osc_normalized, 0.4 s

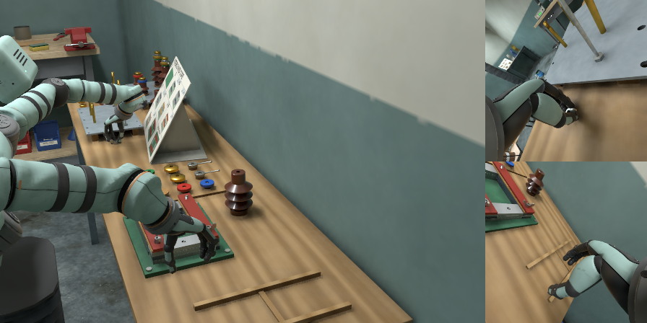R 448 -371 951, 0 0 -100, 97 26 0, 53, tips 12 7 104, 18 72 105, 3 72 105. L 474 673 813, 0 0 -100, 76 -65 0, 9, tips 14 -27 105, 18 -47 106, 3 -50 106. Base. Camera 250 -1147 1493, 34 85 -40, 93 -37 -2

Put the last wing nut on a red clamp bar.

[0.000, 0.000, 0.000, 0.000, 0.000, 0.000, -0.31, 0.000, 0.000, 0.000, 0.000, 0.000, 0.000, 0.000, 0.000, 0.000, 0.005, -0.019, 0.160, -0.001, 0.002, -0.069, 1.00, 0.000, 0.000, 0.000, 0.000, 0.000, 0.000, 0.000, 0.000, 0.000, 0.000, 0.000, 0.000]
